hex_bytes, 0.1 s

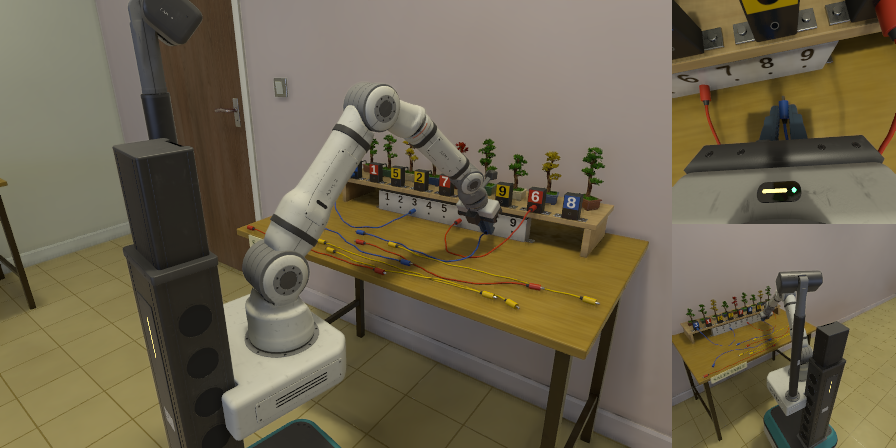R 424 518 1255, 43 82 39, 68 0 -74, 13. Base. Camera 568, -1 36 93, 100 4 0

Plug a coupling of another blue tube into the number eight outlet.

81B7DA84A83A7FB7CAFFF800800800
